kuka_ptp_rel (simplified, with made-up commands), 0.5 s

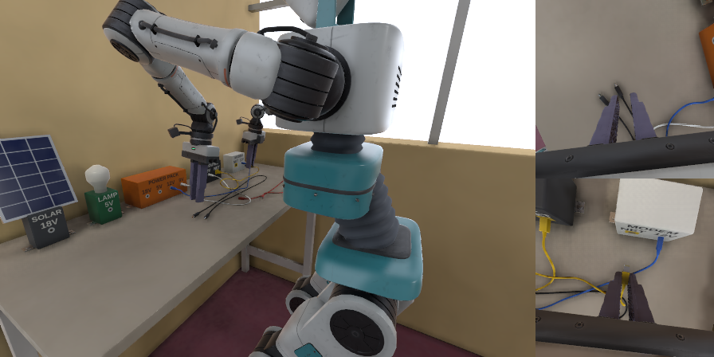R joints 101 57 -120 87 -88 61 29, 537 -385 49, 17 0 -98, 0 -100 0, 11. L joints 108 8 -125 93 -75 67 155, 444 62 58, 3 16 -99, 98 -20 0, 21. Torso joints 298. Base. Camera -94 585 352, 46 -84 -30, -87 -48 2

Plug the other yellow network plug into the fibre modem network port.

R: GRIP(0.5)
L: PTP_REL {A1 -1.03, A2 -2.24, A3 -0.50, A4 -3.76, A5 3.73, A6 1.14, A7 14.72}
